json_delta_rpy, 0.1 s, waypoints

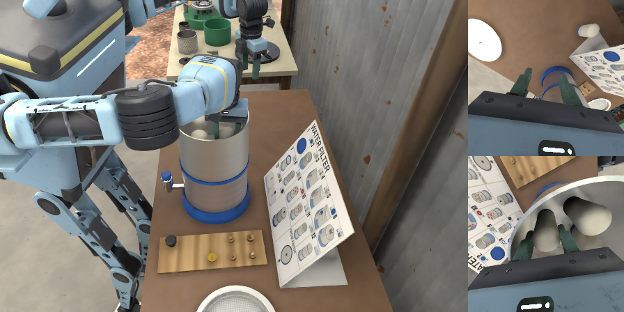R 407 74 305, 0 0 -100, -99 -14 0, 47. L 414 347 361, 0 0 -100, 70 -72 0, 55. Base. Camera 612 -654 962, -18 70 -69, 97 24 -1

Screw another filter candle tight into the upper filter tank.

{"right": {"position": {"x": -1.5, "y": -0.3, "z": -3.0}, "rotation": {"roll": 0.4, "pitch": 0.5, "yaw": -0.1}, "grip": 0.49}, "left": {"position": {"x": 0.2, "y": -0.6, "z": 0.5}}, "base": {"forward": 0.1, "left": 0.0, "turn_left": 0.0}}
